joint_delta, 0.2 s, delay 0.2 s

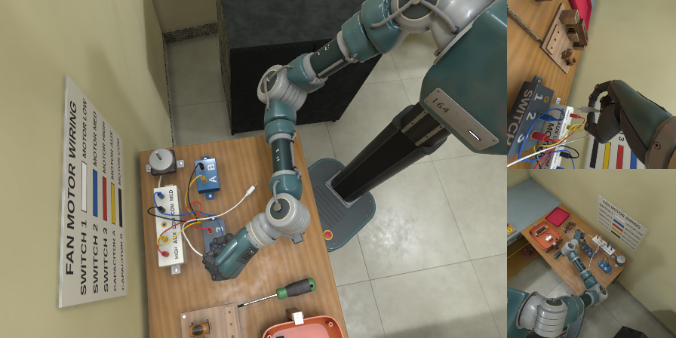R joints 27 25 -50 103 -18 -70 4, 599 -107 145, 48 -62 -63, 82 57 6, 1, tips 17 35 106, 23 56 108, 6 46 62, -10 43 56, -22 42 51. Torso joints 823. Base. Camera 578 -34 865, -25 -22 -94, -77 64 6

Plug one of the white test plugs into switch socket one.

R475462452378329560569499t503510494i498491494m500500500r500500500l501499501
